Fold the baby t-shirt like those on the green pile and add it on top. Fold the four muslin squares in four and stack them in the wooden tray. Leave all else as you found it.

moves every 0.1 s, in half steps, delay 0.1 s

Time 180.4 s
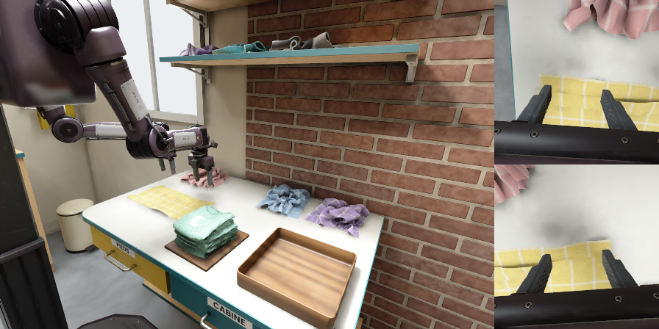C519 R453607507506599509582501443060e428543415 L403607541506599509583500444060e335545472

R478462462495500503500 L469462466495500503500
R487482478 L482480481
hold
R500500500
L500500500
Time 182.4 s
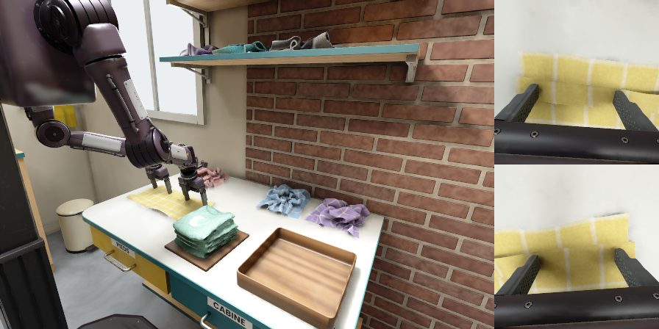C519 R446631500512598517582500443100e435543407 L399631532511598517582500443100e333546463

R498498500
R498500500 L497500497
R496502499 L497502497
R496502499 L499504498
R496502499502500500500 L499502498
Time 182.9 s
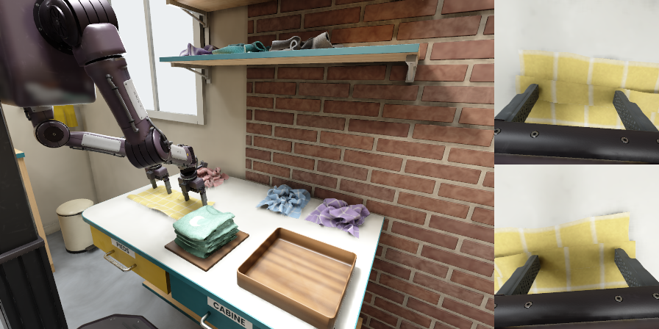C519 R446631500512598517582500443100e435543407 L398631532511598517582500443100e333546462

hold
hold
L498500500
hold
hold
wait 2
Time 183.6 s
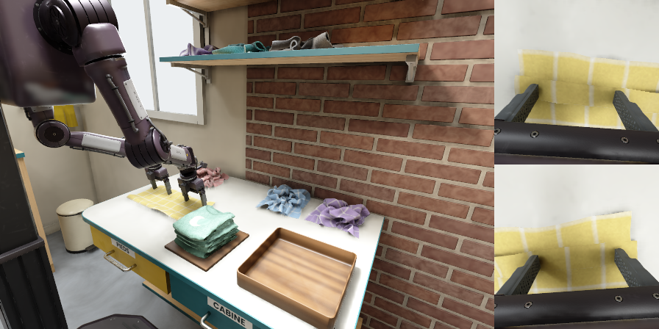C519 R446631500512598518582500443100e435543407 L398632532511598517582500443100e333546463

R500500500
R503500503 L501500502
R504500507 L504500507
R506500512 L507500512
R507500512 L507500512
R508500510 L506500510
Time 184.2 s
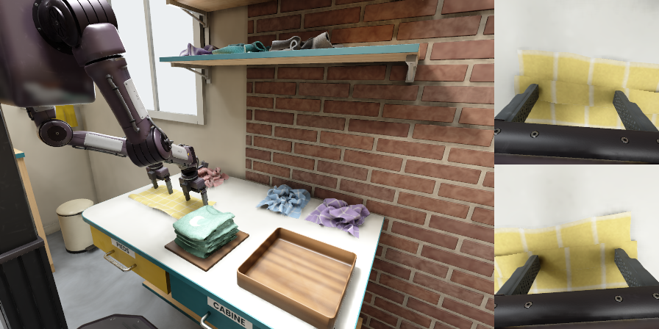C519 R447631502512598517582500443100e436543410 L400632534511598517582500443100e335545465

R506498510 L506500510
R506498510 L506500510
R506500510 L506500510
R503500507
hold
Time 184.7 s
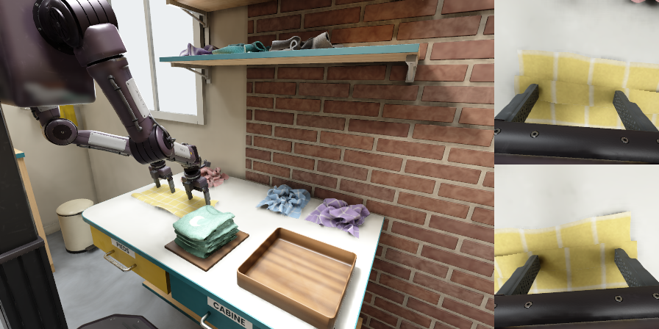C519 R449631504512598517582500443100e436542413 L402632537511598517582500443100e337545467

hold
hold
hold
R499476498497500503490 L498476500498500501490
R499454498495502505490 L499454498495502503490
R499460498495514505485e481504502 L499460498497516503485
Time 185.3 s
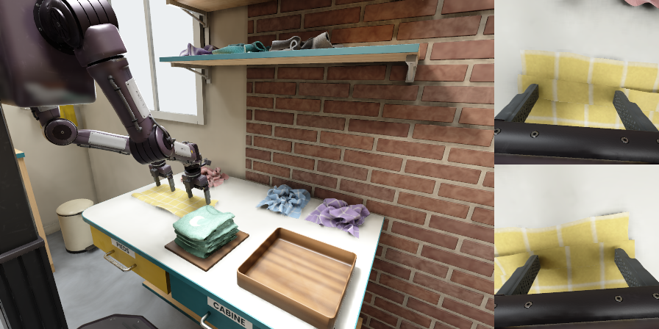C519 R449628504510598516582500443100e436542412 L402628537511598516582500443100e336545467

R497478493497528503481 L495478497499528504481
R496486493499534504500 L493486496499534504500
R500488492499536504491 L493488494499536504496
R500490490499536504500 L491490494499534504500
R499490487499534504496 L491490494499534504496
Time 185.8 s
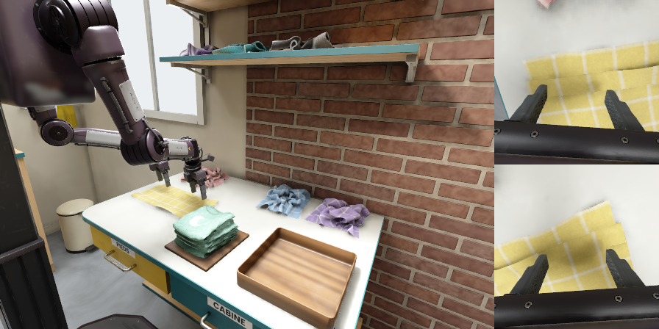C519 R449623503510599511561502420077e430544411 L400623536510599511561502421077e332546468

R497490485499534504500 L487490493499536504500
R498492483499534504496 L484492490499534504496
R499494479499534504500 L484492490499534504500
R497492479499534504496 L484492490499534504496
R497494477499534504500 L480494489499534504500
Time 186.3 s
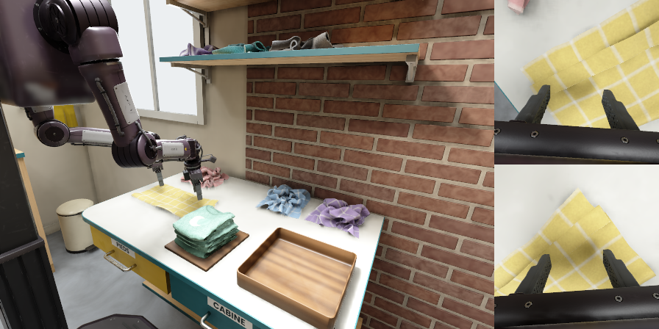C519 R449621499509599507534504406065e427545409 L397621534510599507534503406065e329546468

R498494475499536504496 L478496487499534504496
R499494471499536504500 L476494486499534504500
R499494471499534504495 L474494488499536504495
R497496469499534504500 L473496485499536506500
R497498467499534504496 L471496485499534506496
